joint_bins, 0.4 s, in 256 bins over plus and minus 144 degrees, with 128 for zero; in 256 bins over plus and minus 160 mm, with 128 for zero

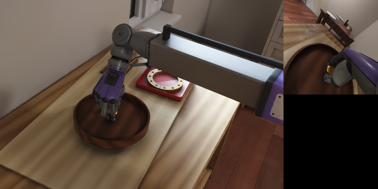R joints 23 86 286 36 -96 -104, 756 -181 852, 0 0 -100, 13 99 0, 21, tips 15 26 122, 25 61 122, 6 62 123, -8 29 64, -17 31 56. Torso joints 601. Base. Camera 572 487 1484, 12 -77 -62, -97 -23 10

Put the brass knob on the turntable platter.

128 128 60 126 153 162 15 129 128 129 128 128 128 128 128 128 128 128 128 128 128 128 128 128 128 128
